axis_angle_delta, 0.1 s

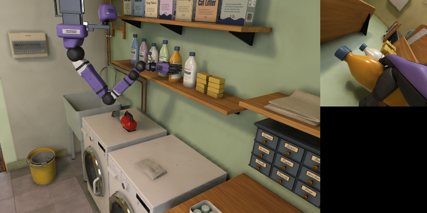R 660 -126 619, 91 42 0, 42 -91 0, 93, tips 15 -9 122, 21 103 119, 4 104 123, -12 105 120, -28 101 99. Base. Camera 281 -1674 937, 17 91 -37, 99 -16 5

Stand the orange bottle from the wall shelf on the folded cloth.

position: 0.0 0.0 0.0; gripper: 9.2; thumb: 0.0 0.3 0.0; index: 0.0 -0.1 0.1; middle: 0.0 -0.4 0.0; ring: 0.0 -0.4 0.0; little: 0.0 -0.3 0.2
base: 0.0 0.0 0.0
